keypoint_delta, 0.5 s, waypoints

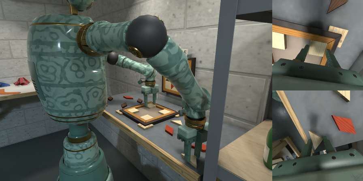R 193 391 529, 0 100 0, 88 0 48, 37. L 84 380 1058, 0 100 0, 82 -1 57, 58. Base. Camera 1275, -1 26 96, 100 2 0

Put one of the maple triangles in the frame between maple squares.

R490462540511500493491500507 L451477511494500495507501504 B500500500
